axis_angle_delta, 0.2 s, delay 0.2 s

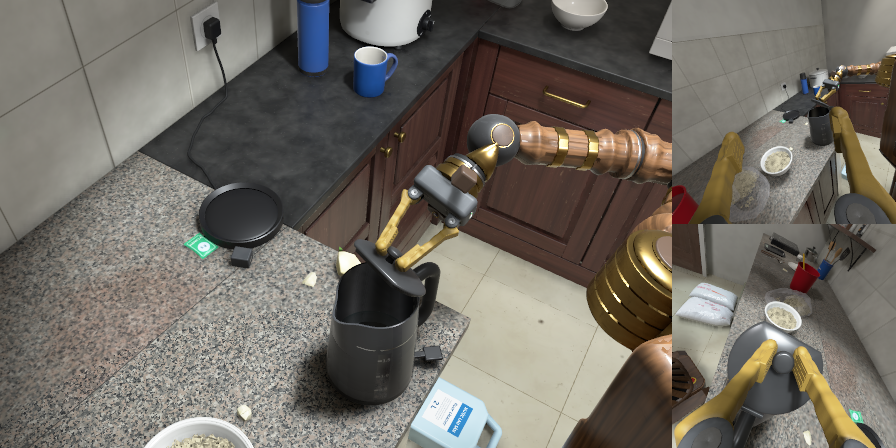R 252 -438 274, 78 48 -41, 58 -79 17, 18. L 429 62 470, -2 -100 -7, -100 2 2, 100. Camera 460 76 921, -16 -66 -73, -98 21 2

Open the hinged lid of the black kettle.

right position: -2.1 -0.8 0.7; rotation: 0.43 -0.90 0.02 15.7; gripper: 1.5
left position: 0.0 0.0 0.0; rotation: -0.23 -0.28 0.93 0.1
